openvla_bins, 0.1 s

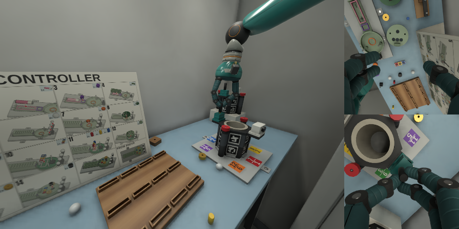R 194 -44 448, -11 96 27, -98 -14 13, 0, tips 0 -9 145, 12 12 147, -12 1 143. L -381 -15 45, 0 94 34, -28 -33 90, 62, tips 0 40 145, 12 -39 146, -12 -39 146. Base. Head -46 20. Camera 290, 0 -94 -34

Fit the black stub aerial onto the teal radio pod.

128 130 128 128 128 128 0 128 128 128 128 128 128 128 128 128 128 128 128 128 128 128 127 128 128 128 128 128 128 128 128 128 128 128 128 128 128
